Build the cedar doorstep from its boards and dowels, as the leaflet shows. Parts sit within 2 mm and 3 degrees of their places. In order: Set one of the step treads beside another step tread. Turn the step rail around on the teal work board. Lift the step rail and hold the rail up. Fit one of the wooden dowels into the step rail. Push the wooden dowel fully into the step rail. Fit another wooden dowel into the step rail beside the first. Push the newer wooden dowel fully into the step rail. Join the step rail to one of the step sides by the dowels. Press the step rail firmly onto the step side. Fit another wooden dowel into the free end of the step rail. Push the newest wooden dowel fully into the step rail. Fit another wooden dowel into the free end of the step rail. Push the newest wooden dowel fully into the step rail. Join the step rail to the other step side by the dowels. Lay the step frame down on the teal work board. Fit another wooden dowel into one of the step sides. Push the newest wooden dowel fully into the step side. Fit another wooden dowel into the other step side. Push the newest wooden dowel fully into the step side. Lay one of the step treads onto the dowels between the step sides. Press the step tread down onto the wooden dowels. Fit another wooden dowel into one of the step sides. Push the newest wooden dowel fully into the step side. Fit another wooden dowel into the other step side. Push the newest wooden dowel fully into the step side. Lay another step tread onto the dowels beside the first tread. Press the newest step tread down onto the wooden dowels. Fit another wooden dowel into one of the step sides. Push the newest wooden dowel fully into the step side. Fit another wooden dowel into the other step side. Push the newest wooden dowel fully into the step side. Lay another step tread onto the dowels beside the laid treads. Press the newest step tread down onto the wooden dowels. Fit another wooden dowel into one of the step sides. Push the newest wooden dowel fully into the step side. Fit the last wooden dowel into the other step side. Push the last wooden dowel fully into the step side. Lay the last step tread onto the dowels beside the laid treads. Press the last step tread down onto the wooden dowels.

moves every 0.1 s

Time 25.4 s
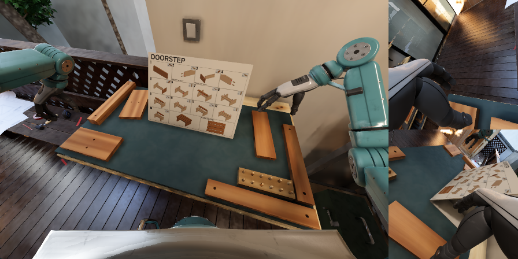C552 R579585340501600500402501520096t515488623i521605624m504606625e609571278 L367594347501600500587500549064t515493624i521414625m504414625e391533287 E500552

R501526500500500501500t500504501e511501487
R501533500t500505501i500496500m500495500e508505487
R500535499t500506501i500497501m500499500e503510489
R500533500t500515502i500491501m500496500
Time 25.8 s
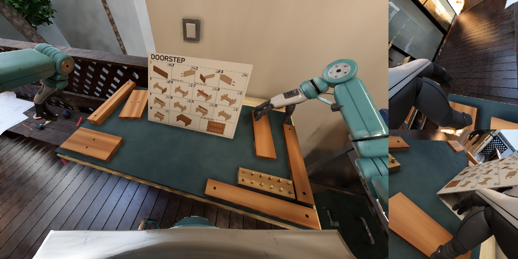C552 R579596340500600500402500520092t515493624i521600625m504601625e611574273 L367594347501600500587500549064t515493624i521414625m504414625e391533288 E500552

R500526500t500503500i500497500m500499500
R500518500t500508501i500494500m500496500
R500509500t500492499i500505499m500501500
Rm500501500
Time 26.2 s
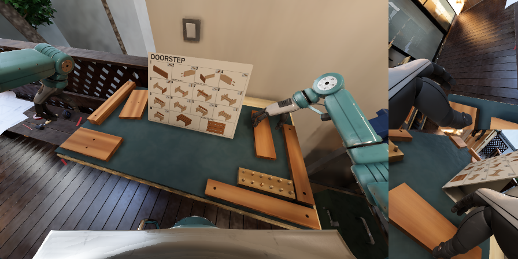C552 R579606340500600500402500520079t515502626i521593626m504598625e611576271 L367594347501600500587500549064t515493624i521414625m504414625e391532287 E500552

Rt500493499m500501500
hold
hold
R500508500
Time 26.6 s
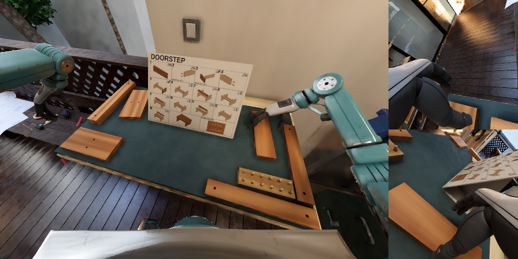C552 R579607340500600500402500520089t515495625i521598625m504599625e611576271 L367594347501600500587500549064t515493624i521414625m504414625e391532287 E500552

R500516500
R500519500
R499517501
R499515500
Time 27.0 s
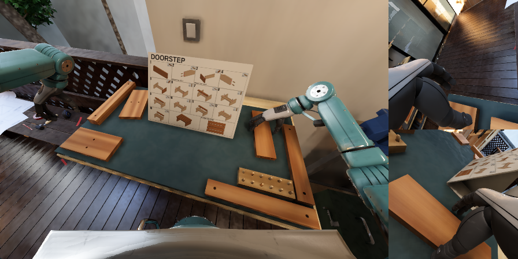C552 R579614340500600500402500520089t515495625i521598625m504599625e610579270 L367594347501600500587500549064t515493624i521414625m504414625e391532287 E500552

R500512500
R501507500
R500503500
hold
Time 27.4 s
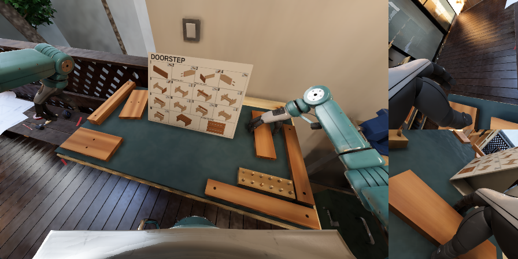C552 R579617340500600500402500520089t515495625i521598625m504599625e609580270 L367594347501600500587500549064t515493624i521414625m504414625e391532287 E500552

hold
Rt500502500i500497500m500497500
Rt500507500i500491500m500492500
Rt500511500i500488500m500488500
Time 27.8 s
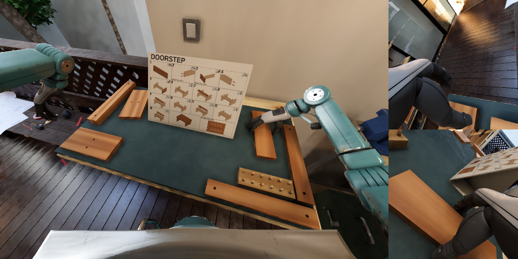C552 R579617340500600500402500520079t515499625i521592625m504594625e609580270 L367594347501600500587500549064t515493624i521414625m504414625e391532287 E500552

Rt500510500i500488500m500488500
Rt500509499i500499500m500488500
Rt500506500i500495500m500499500
Rt501525499i500485499m500495499
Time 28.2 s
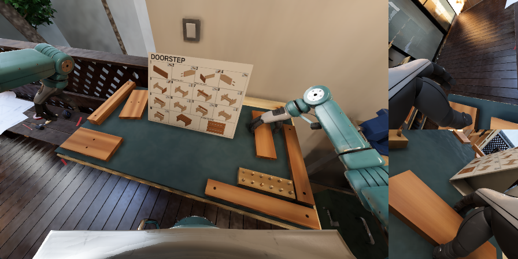C552 R579617340499600500402499520071t515502624i521588625m504588625e609580270 L367594347501600500587500549064t515493624i521414625m504414625e391532287 E500552

Rt502541495i499474497m500489498
Rt503545493i499472497m500486498
Rt503546491i499469496m500483498
hold
Ri499469495
hold
R500498500
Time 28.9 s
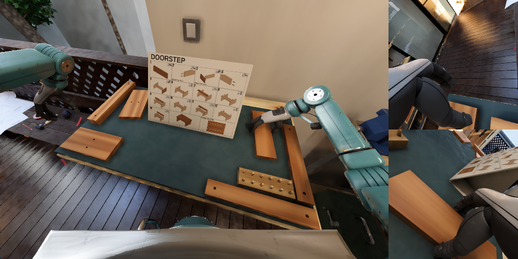C552 R579617340500600500402500520069t515505625i521588625m504588625e609580270 L367594347501600500587500549064t515493624i521414625m504414625e391532287 E500552

R500489500
R500478501
R500467501
R500463500
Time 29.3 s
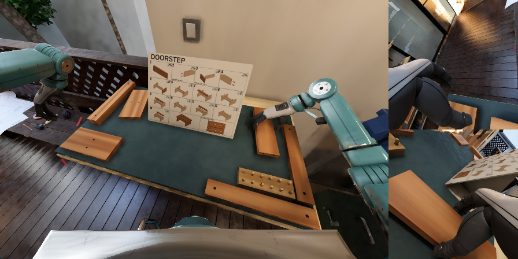C552 R579609340500600500402500520069t515505625i520588625m504588625e610577271 L367594347501600500587500549064t515493624i521414625m504414625e391532287 E500552

R500467500
R500476500
R500487500
R500495500
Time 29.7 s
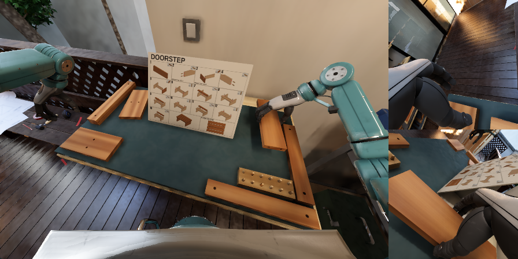C552 R579599340500600500402500520069t515505625i520588625m504588625e611574273 L367594347501600500587500549064t515493624i521414625m504414625e391532287 E500552

hold
hold
B499500499
B493504492
B481512479
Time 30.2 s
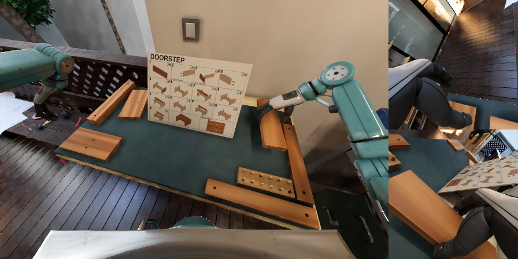C552 R579598340500600500402500520069t515505625i520588625m504588625e611573272 L367594346500600500587500549064t515493624i521414625m504414625e390532287 E500552

B468520464
B458526453
B453529447
B453529447
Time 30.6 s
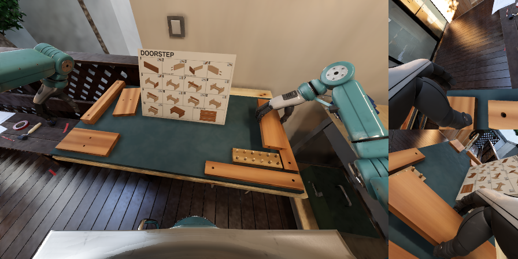C551 R579598340500600500402500520069t515505625i520588625m504588625e611574273 L367594347501600500587500549064t515493624i521414625m504414625e391533288 E500552

B458526452
B466521461
B477514473
B490506488
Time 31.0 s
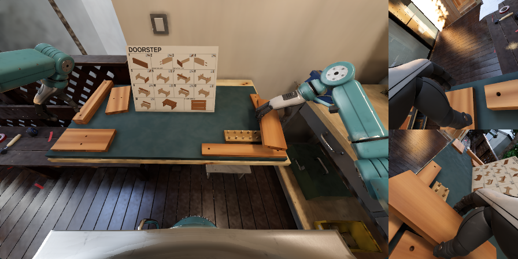C551 R579598340500600500402500520069t515505625i520588625m504588625e612574274 L367594347501600500587500549064t515493624i521414625m504414625e391533288 E500552

hold
hold
Rt502545490i500469495m501484497
hold
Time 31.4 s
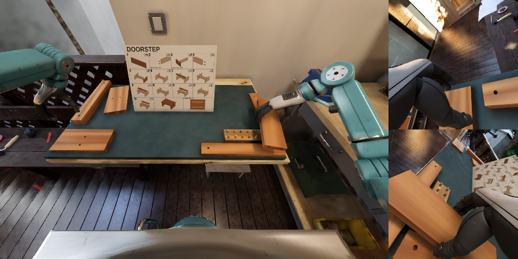C552 R579598340500600500402500520069t515505625i521588625m504588625e611574273 L367594347501600500587500549064t515493624i521414625m504414625e391532287 E500552

hold
hold
hold
hold
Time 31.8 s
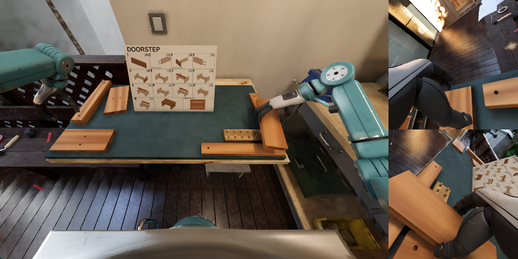C552 R579598340500600500402500520069t514504625i521587625m504588625e611574273 L367594347501600500587500549064t515493624i521414625m504414625e391532287 E500552

R492499500500503500500
R482500502500508500500
R470501503500513500500
R461501503500516500500
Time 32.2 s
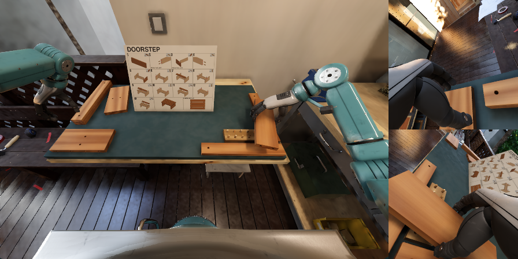C552 R572598341500600500405500531069t514504625i521587625m504588625e610576273 L367594347501600500587500549064t515493624i521414625m504414625e391532287 E500552

R454501503500519500500
R450501505501521500500
R447501505501522501500
R447501504500523501500
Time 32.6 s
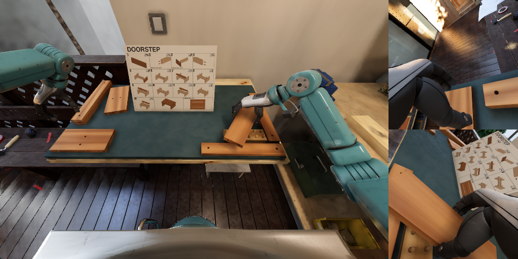C552 R551599343500600500418500558069t514504625i521587625m504588625e603582275 L367594347501600500587500549064t515493624i521414625m504414625e391532287 E500552

R448501504500523501500
R448501505500522501500
R447501505500522500500
R447501505501523500500
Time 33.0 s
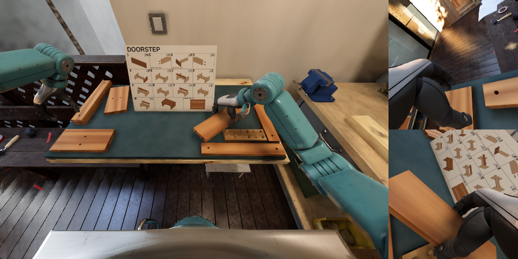C552 R528600345500600500442500581069t514504625i521587625m504588625e588586281 L367594347500600500587500549064t515493624i521414625m504414625e391532287 E500552

R448502505501523500500t504545491
R448501504500522500500e452500514
R448501504500522500500e457489518
R449501505501522500500e458484518
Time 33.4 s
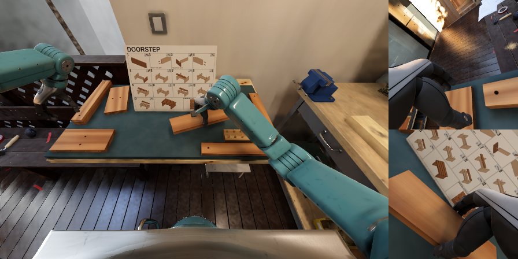C552 R505601347500600500472500596069t515504625i521587625m504588625e567585288 L367594347500600500587500549064t515493624i521414625m504414625e391532287 E500552

R454504505501520501500e457487511
R460507503501517501500e461489506
R470516502500512500500e475489505
R481524502500508500500e488491505
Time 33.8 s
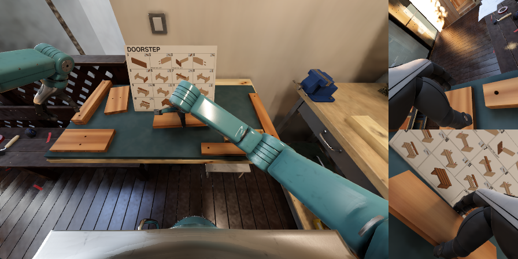C552 R488605348501600501497499600069t515504625i521587625m504588625e552580292 L367594347501600500587500549064t515493624i521414625m504414625e391532288 E500552

R491524501500505501500e499494504
R497519500e504496503
R500510500e504498502
R500503500
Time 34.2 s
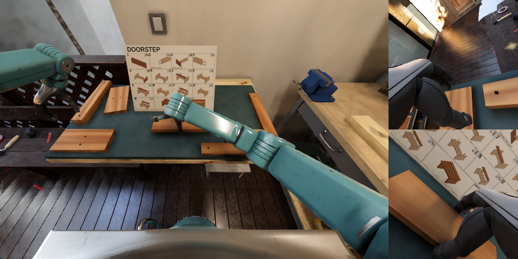C552 R486613349500600501501499600069t515504625i521587625m504588625e551578294 L367594347501600500587500549064t515493624i521414625m504414625e391532287 E500552

hold
hold
hold
R501505500t505546490m500484497
R501510500
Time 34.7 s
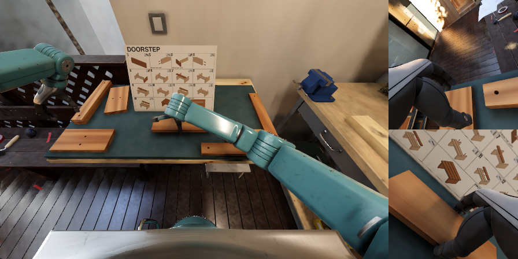C552 R485613349500600501501499600069t515504625i521587625m504588625e552578293 L367594347501600500587500549064t515493624i521414625m504414625e391532287 E500552

R501510500
R500507500t502535495i499477497m500488498
R500504500500499500500t500512500i500492500m500496500
Rt499500500i500501500m500501500
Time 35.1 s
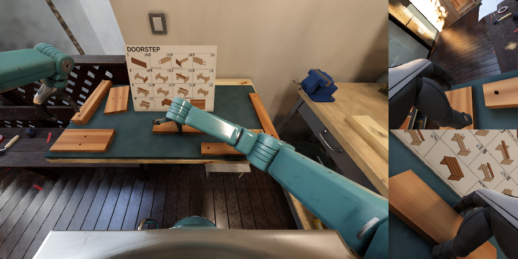C552 R486617349500600501501499600069t517504625i521587625m504588625e552579293 L367594347501600500587500549064t515493624i521414625m504414625e391532287 E500552

Rt499499500m500502500
R500501500t499499500i500502500m500502500
Rt500499500i500502500m500503500
Rt500496500i500506500m500506500
